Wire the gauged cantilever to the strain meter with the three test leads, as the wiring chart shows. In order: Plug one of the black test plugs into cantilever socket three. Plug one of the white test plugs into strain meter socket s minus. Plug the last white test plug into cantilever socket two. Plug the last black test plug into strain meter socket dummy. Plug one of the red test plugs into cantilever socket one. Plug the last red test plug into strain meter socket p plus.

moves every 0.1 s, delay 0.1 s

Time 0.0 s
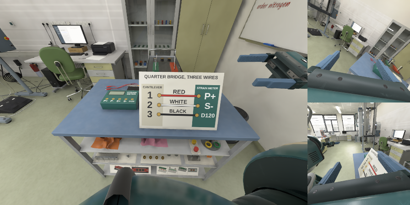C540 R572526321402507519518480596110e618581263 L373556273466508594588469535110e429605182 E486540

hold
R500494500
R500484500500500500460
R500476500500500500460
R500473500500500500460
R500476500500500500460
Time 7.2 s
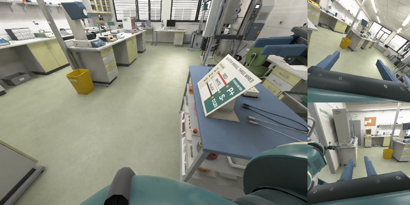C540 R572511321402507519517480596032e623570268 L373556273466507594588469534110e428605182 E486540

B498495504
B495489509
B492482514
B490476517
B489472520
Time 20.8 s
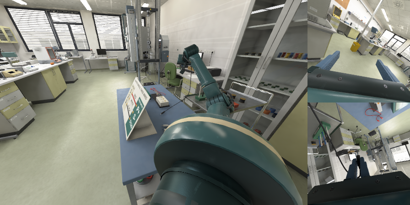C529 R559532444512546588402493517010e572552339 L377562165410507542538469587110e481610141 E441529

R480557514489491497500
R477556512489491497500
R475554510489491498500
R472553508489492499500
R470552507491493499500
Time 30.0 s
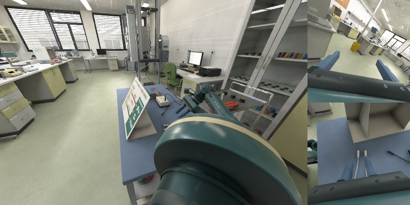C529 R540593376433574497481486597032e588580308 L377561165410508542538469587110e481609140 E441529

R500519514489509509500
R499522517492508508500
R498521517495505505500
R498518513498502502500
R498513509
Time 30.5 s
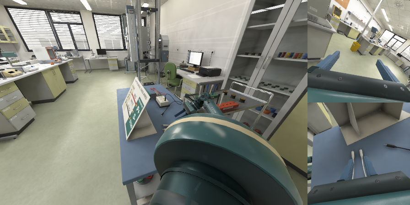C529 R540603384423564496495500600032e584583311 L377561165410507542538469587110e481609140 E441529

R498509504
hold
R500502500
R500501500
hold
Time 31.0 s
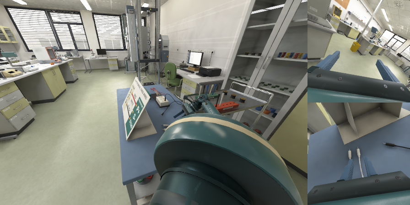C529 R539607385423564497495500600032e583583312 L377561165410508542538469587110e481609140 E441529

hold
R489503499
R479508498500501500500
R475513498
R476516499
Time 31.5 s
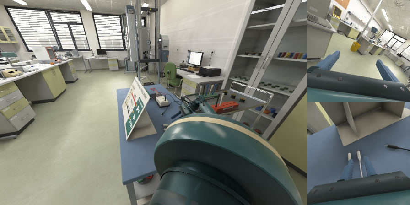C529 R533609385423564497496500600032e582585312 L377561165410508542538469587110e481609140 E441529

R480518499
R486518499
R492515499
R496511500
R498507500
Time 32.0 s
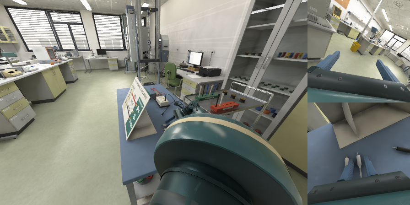C529 R525618384423564497496500600032e579589311 L377561165410508542538469587110e481609140 E441529

R499504500
hold
hold
R500502500499500500468
hold
hold
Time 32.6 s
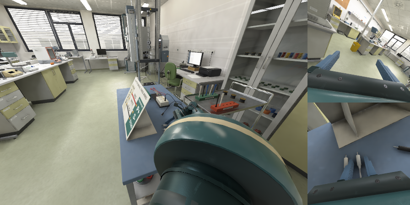C529 R525619385423564497496500600027e578589312 L377561165410507542538469587110e481609141 E441529

R500502499500500499500
hold
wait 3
R500498499
R500494499
R500489500
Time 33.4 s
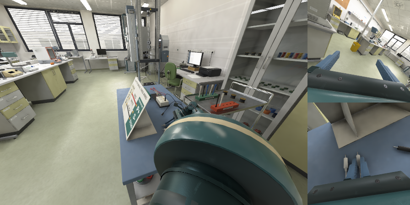C529 R525619384423564497497500600010e579589311 L377561165410508542538469587110e481609140 E441529

R500485500
R501480499
R501477497
R501474494
R502471491
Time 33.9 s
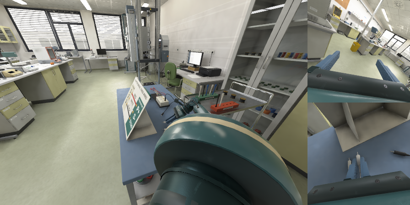C529 R525610384424565497497500600010e580587312 L377561165410508542538469587110e481609140 E441529

R503467488
R503464485e504497496
R502461482500499501500
R502459480500498501500
R502456476499497500500
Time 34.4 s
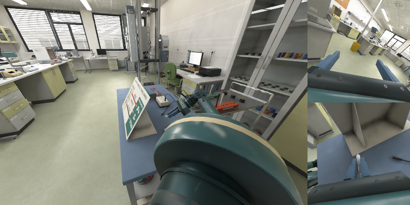C529 R526592377423564498496499600010e583585309 L377562165410508542538469587110e481610141 E441529

R502453473499497500500e511486499
R500452471499496501500e513482499
R499452471499496501500e509484502
R497453471499496501500e504487507
R496454470500495501500
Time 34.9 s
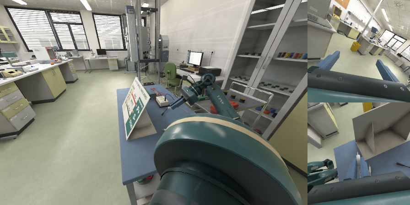C529 R527567363423564493491500600010e588578309 L377561165410508542538469587110e481609141 E441529

R494453470500495501500
R493453470499496501500
R491454470499495501500
R490455470499495501500
R487455470499495501500e493475522
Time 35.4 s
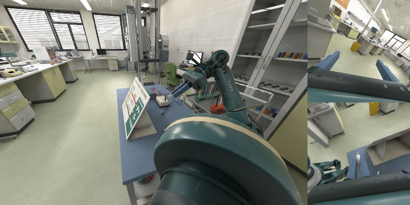C529 R524542347423563487484500599010e587570317 L377561165410507542538469587110e481609140 E441529

R485455470500495501500e490472524
R483455470500495501500e485471528
R482456471499495501500e481470529
R480457471499495501500
R478458471500494501500
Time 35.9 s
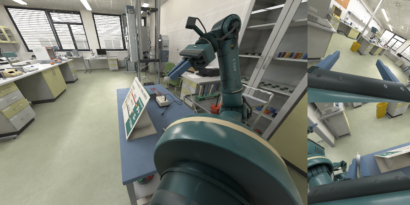C529 R516518331424562480475501597010e581555331 L377561165410508542538469587110e481609140 E441529

R475459472500494501500
R474459472499494501500
R472460472499494501500
R471461472499494502500
R469463473500494502500
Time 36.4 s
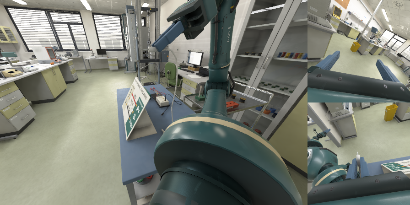C529 R503496315426561472465501594010e565534343 L377561165410508542538469587110e481609140 E441529

R467464474500494502500
R464465475499493501500
R462466477499493501500
R462470481500493502500e464469496
R462474485500493502500
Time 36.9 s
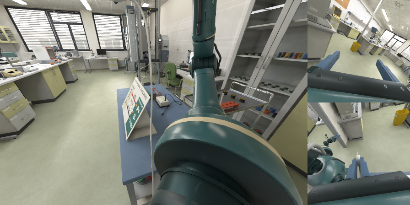C529 R485477302430560462453501589010e547513345 L377561165410508542538469587110e481609141 E441529

R463480491499493502500
R463485497499493501500
R467490502499493501500
R470493505499494501500
R474497508500495502500
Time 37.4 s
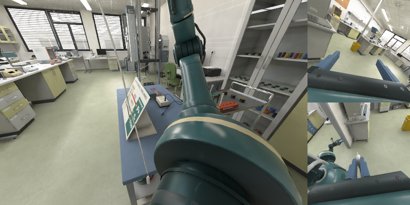C529 R465467298434559453442501582010e531502342 L377561165410508542538469587110e481609141 E441529

R478499510500496501500
R483501510
R487501509
R490501507
R493502505
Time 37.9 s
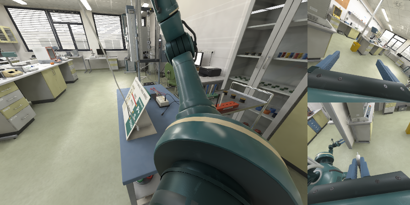C529 R454467302436557449437500578010e524501341 L377561165410508542538469587110e481609140 E441529

R496501503
R499500502
hold
hold
hold
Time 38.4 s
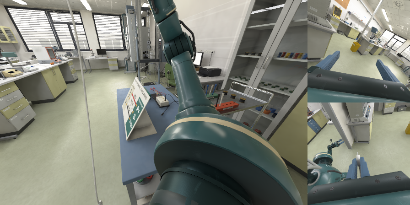C529 R452467304436557449438500578010e524501341 L377561165410508542538469587110e481609140 E441529

hold
hold
hold
hold
hold
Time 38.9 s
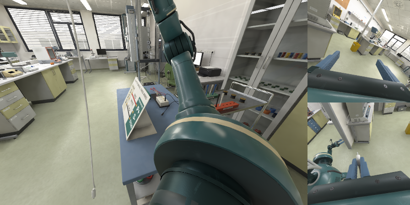C529 R452467304436557449438500578010e524501341 L377561165410508542538469587110e481609140 E441529

hold
hold
hold
hold
hold
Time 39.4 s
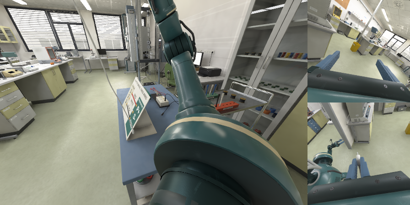C529 R452467304436557449438500578010e524501341 L377561165410508542538469587110e481609140 E441529

hold
hold
hold
hold
hold
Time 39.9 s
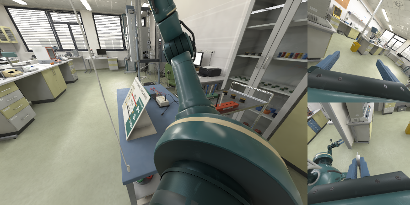C529 R452467304436557449438500578010e524501341 L377561165410508542538469587110e481609140 E441529

hold
hold
hold
hold
hold
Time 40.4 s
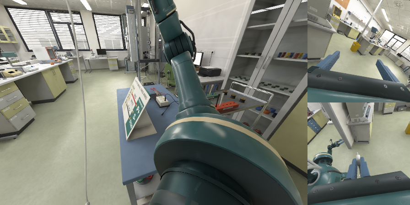C529 R452467304436557449438500578010e524501341 L377561165410508542538469587110e481609140 E441529

hold
hold
hold
hold
hold
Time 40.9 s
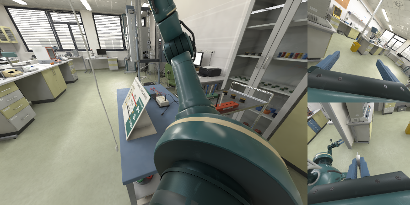C529 R452467304436557449438500578010e524501341 L377561165410508542538469587110e481609140 E441529

hold
hold
hold
hold
hold
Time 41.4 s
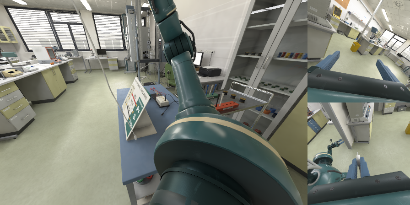C529 R452467304436557449438500578010e524501341 L377561165410508542538469587110e481609140 E441529

hold
hold
hold
hold
hold
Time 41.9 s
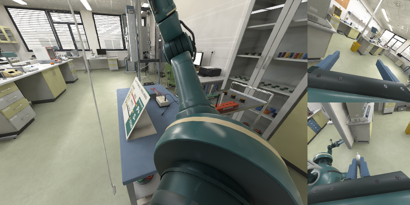C529 R452467304436557449438500578010e524501341 L377561165410508542538469587110e481609140 E441529

hold
hold
hold
hold
hold
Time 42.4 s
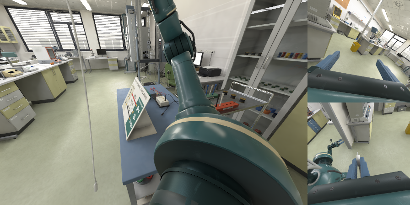C529 R452467304436557449438500578010e524501341 L377561165410508542538469587110e481609140 E441529

hold
B501501499
B504504498
B508508496
B512513493
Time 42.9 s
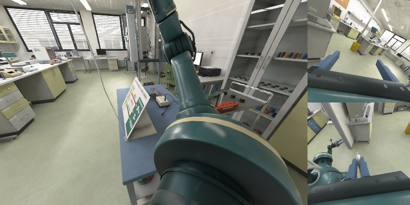C529 R452467304436557449438500578010e523501341 L377561165410507542538469587110e481609140 E441529

B517518491
B521522489
B524526487
B527529484
B530531483
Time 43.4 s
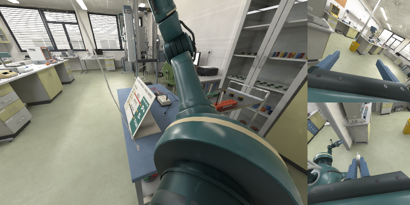C529 R452467304436557449438500578010e524501341 L377561165410508542538469587110e481609140 E441529

B533533482
B535535481
B536537480
B536538480
B537538480
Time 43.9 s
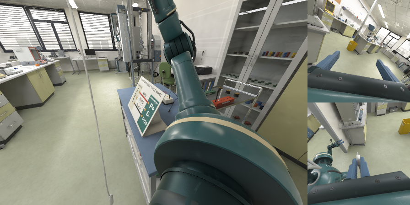C529 R452467304436557449438500578010e524501341 L377561165410508542538469587110e481609140 E441529

B536537480
B535536481
B533535482
B532533483
B529530484
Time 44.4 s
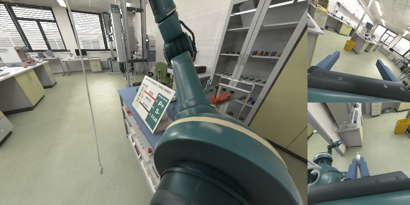C529 R452467304436557449438500578010e524501341 L377561165410508542538469587110e481609140 E441529

B526526486
B522523487
B518519489
B514515492
B510510495
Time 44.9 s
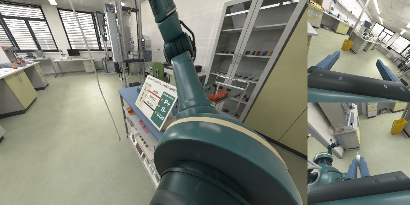C529 R452467304436558449438500578010e524501341 L377562165410508542538469587110e481609140 E441529

B506506497
hold
B503500499
B506500498
B510500497
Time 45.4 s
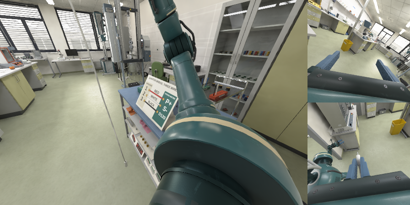C529 R452467304436557449438500578010e523501341 L377561165410507542538469587110e481609141 E441529

B514500496
B518500495
B522501493
B525500492
B528500491
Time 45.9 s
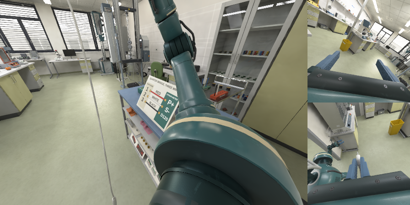C529 R452467304436557449438500578010e523501341 L377561165410507542538469587110e481609140 E441529

B531500490
B535500489
B538500488
B541500487
B544500486
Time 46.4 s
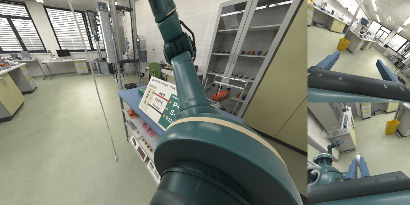C529 R452467304436557449438500578010e524501341 L377561165410508542538469587110e481609141 E441529

B548500485
B551500484
B553499483
B555499483
B558499482
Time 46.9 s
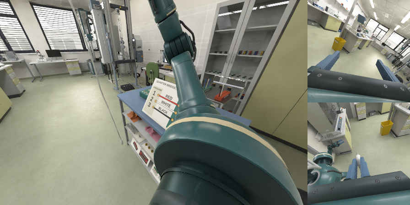C529 R452467304436558449438500578010e524501341 L377561165410508542538469587110e481609141 E441529

B561500481
B563500480
B565499479
B567499479
B569499478
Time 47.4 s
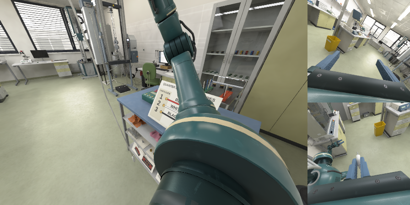C529 R452467304436558449438500578010e524501341 L377561165410508542538469587110e481609141 E441529

B570499478
B572499477
B573499477
B575499477
B576499476
